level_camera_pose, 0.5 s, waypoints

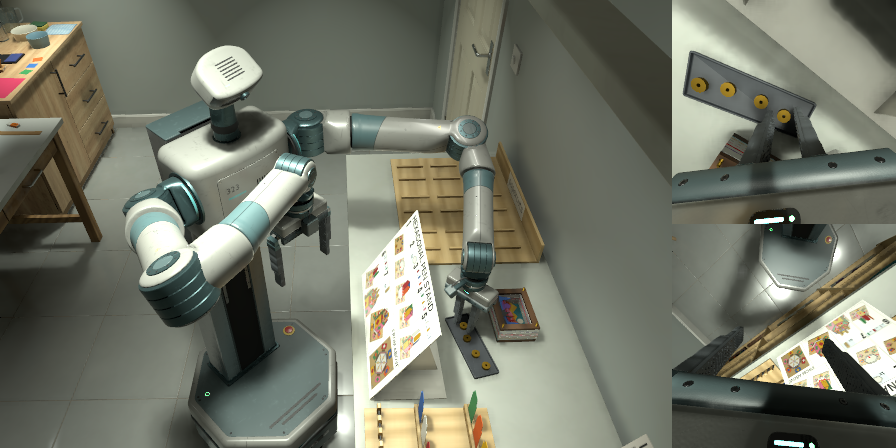R -98 891 861, 0 100 0, 71 0 71, 128. L 324 1202 923, 0 100 0, -71 0 70, 31. Base. Camera 1227, -2 67 75, 100 3 0
R475723465500600500571500571128 L581801481500600500429500570031 B500500500

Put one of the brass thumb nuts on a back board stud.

L581801481500600500429500570014
